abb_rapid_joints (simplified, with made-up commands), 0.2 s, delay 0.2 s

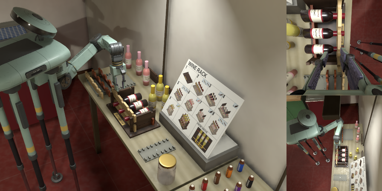R joints -3 110 62 113 61 98 -9, 406 -357 195, -5 -13 -99, -93 36 0, 35. Torso joints 607. Base. Camera -630 -1403 1238, 61 51 -60, 65 -76 1
MoveAbsJ [-2.7,109.6,61.5,113.2,61.0,98.4,-8.5], v10, fine, tool0;
g_MoveTo 35.2;
Set_torso [606.9];
Set_base [0.0,0.0,0.0];

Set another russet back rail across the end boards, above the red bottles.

MoveAbsJ [-19.3,107.4,58.5,119.4,57.9,102.9,1.1], v400, fine, tool0;
Set_torso [606.1];
